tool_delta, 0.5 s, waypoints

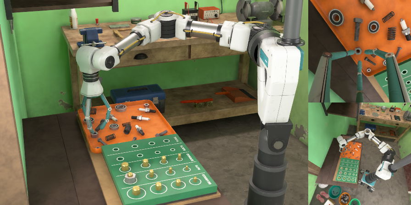R -237 765 1444, 0 100 0, 73 0 -68, 38, tips 0 -26 199, 22 13 199, -22 13 199. Base. Camera 825, 0 41 91, 100 1 0

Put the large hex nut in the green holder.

R502490534500500502501t500501500i500500500m500499500 B500500500
